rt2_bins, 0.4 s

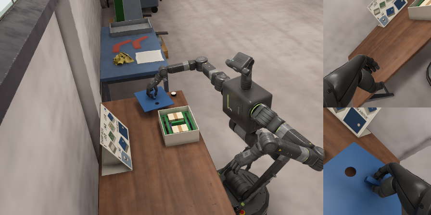R 390 -640 104, 0 0 -100, 100 -10 0, 13, tips 15 31 124, 25 59 126, 7 60 125, -10 41 57, -22 42 51. L 308 386 215, 0 0 -100, -90 44 0, 40, tips 15 -19 125, 21 -74 125, 4 -75 125, -12 -75 121, -28 -76 109. Base. Camera 1015 1189 1356, -29 -76 -58, -91 40 -7

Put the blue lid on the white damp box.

0 139 150 162 128 128 184 255 128 128 128 128 128 128 127 128 128 129 129 128 128 128 128 128 128 128 128 128 128 147 128 128 128 128 128 128 128 128 128 128 128 128 128 128 128 128 128 128
